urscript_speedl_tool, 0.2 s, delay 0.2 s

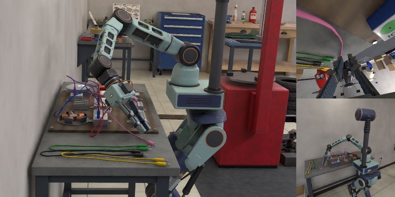R 7 499 1490, 60 69 -40, 55 0 84, 18. Base. Camera 548, 1 25 97, 100 -5 0

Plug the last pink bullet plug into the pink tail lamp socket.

speedl(in_tool([-0.004, -0.003, -0.003, 0.05, 0.00, 0.05]), a=5)
rq_move(222)
set_base([0.000, 0.000, 0.00])
